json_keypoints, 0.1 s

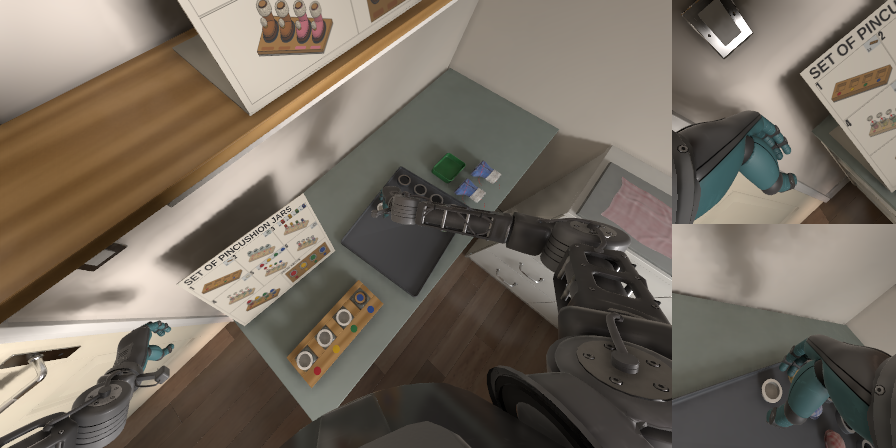R 503 -313 104, 0 0 -100, 94 -34 0, 59, tips 15 10 125, 24 84 126, 7 84 125, -10 40 66. L 296 429 209, 0 2 -100, -96 -28 -1, 29, tips 15 -25 124, 24 -69 125, 6 -69 126, -10 -40 66. Base. Head -19 69. Camera 213 -18 872, 34 -12 -93, -33 -94 0
{"right": {"points": [503.6, -312.9, 224.3, 466.0, -299.8, 104.4, 540.5, -327.1, 104.3], "thumb": [14.8, 9.7, 124.7], "index": [24.1, 83.7, 125.8], "middle": [6.5, 84.2, 125.4], "ring": [-10.0, 40.3, 65.9]}, "left": {"points": [295.6, 426.1, 328.6, 272.5, 421.7, 208.5, 319.5, 435.3, 208.9], "thumb": [14.7, -25.0, 124.3], "index": [23.6, -68.8, 125.2], "middle": [6.3, -69.2, 125.7], "ring": [-10.2, -40.4, 65.7]}, "base": [0.0, 0.0, 0.000], "head": [-0.335, 1.199]}

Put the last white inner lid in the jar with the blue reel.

{"right": {"points": [527.1, -333.9, 199.3, 491.3, -319.4, 79.0, 564.2, -349.9, 79.6], "thumb": [14.8, 9.8, 124.7], "index": [24.1, 84.1, 125.7], "middle": [6.5, 83.5, 125.4], "ring": [-10.0, 40.2, 65.9]}, "left": {"points": [295.5, 426.1, 328.8, 272.2, 421.6, 208.6, 319.6, 435.4, 209.0], "thumb": [14.6, -24.8, 124.4], "index": [23.4, -69.2, 125.9], "middle": [6.3, -69.4, 125.8], "ring": [-10.2, -40.4, 65.8]}, "base": [0.1, -0.1, 0.000], "head": [-0.334, 1.199]}
